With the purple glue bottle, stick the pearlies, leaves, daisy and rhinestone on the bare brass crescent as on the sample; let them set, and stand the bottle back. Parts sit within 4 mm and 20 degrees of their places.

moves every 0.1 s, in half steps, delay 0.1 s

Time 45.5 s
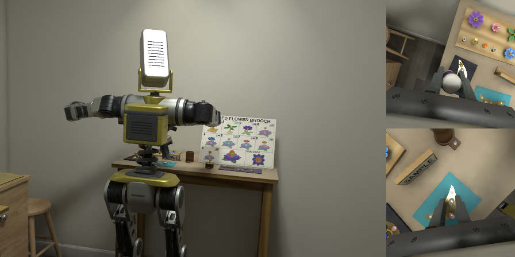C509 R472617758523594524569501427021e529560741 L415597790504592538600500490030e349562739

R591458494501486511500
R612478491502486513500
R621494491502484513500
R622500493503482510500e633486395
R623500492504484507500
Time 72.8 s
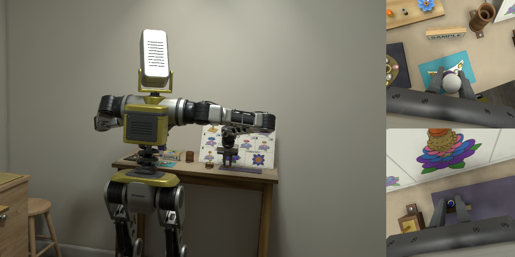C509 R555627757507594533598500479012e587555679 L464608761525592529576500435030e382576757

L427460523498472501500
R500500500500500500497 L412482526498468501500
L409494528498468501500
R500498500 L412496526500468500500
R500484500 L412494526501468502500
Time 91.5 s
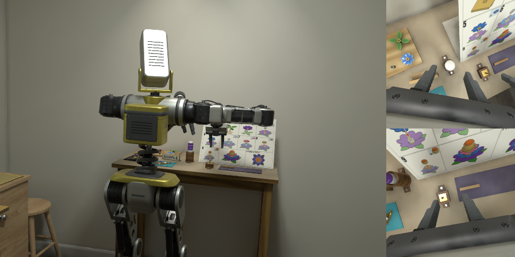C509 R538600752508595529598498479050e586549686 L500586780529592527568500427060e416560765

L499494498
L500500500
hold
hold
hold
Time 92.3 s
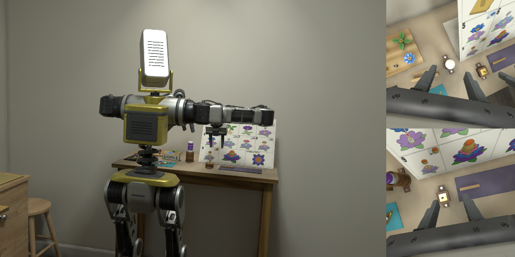C509 R538600752508595529598498479050e586549686 L500584780528592527568501427060e416559765

done
